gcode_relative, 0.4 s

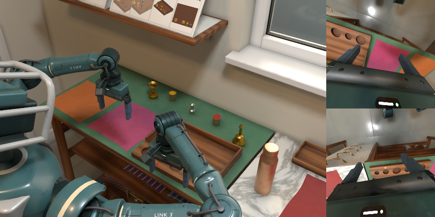R 360 -259 152, 0 0 -100, 0 100 0, 110. L 479 40 209, 0 0 -100, 0 100 0, 110. Base. Camera -284 -666 983, 67 44 -60, 54 -84 -2

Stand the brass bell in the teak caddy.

M100 (base) 4.2 7.3 -0.2
